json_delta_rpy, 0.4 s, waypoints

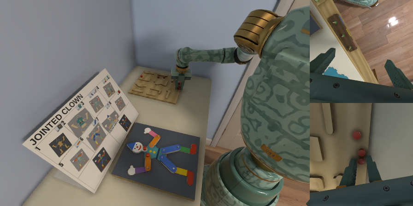R 71 -540 27, 0 -1 -100, -81 59 -1, 23. L 412 119 178, 0 0 -100, 0 100 0, 110. Base. Camera 596 7 603, -39 -61 -69, -85 53 1

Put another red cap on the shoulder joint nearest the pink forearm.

{"right": {"position": {"x": 0.3, "y": -0.1, "z": -0.1}, "grip": 0.00}, "left": {"position": {"x": 0.1, "y": 0.0, "z": 0.0}}, "base": {"forward": 0.0, "left": 0.1, "turn_left": 0.0}}
